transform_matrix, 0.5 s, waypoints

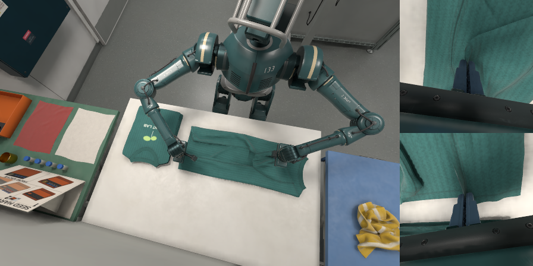R 442 -266 837, -17 0 -99, 99 0 -17, 2. L 358 226 858, -17 0 -99, 99 0 -17, 2. Base. Camera 675 -52 1886, -33 -14 -93, -23 97 -6
right matrix: -0.003 0.986 -0.167 0.442 1.000 0.003 0.000 -0.266 0.000 -0.167 -0.986 0.837; gripper: 0.002
left matrix: -0.001 0.986 -0.169 0.358 1.000 0.001 0.000 0.226 0.000 -0.169 -0.986 0.858; gripper: 0.002
base: 0.000 0.000 0.000

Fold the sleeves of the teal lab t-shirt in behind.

right matrix: -0.003 0.980 -0.200 0.431 1.000 0.004 0.004 -0.266 0.004 -0.200 -0.980 0.827; gripper: 0.030
left matrix: 0.000 0.978 -0.207 0.345 1.000 0.000 0.001 0.226 0.001 -0.207 -0.978 0.843; gripper: 0.030
